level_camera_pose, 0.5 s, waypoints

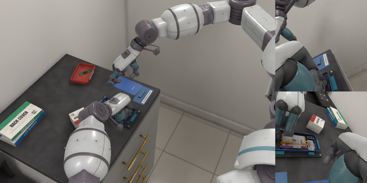R -54 942 948, 0 100 0, -89 0 -45, 26, tips 24 26 133, 25 90 135, 9 54 93. L -40 980 778, 22 94 25, -40 32 -86, 0, tips 30 -55 100, 26 -61 154, 8 -54 93. Base. Camera 1911, 0 73 68, 100 0 0
R486735487500600500411500455026t500500500i500500500m500500500 L490745445522594525460532414000t500500500i500500500m500500500 B500500500

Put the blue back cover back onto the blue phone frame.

Rt500500501 L490741445522595524459531414000t500499500i500502499m501500500 B500500499
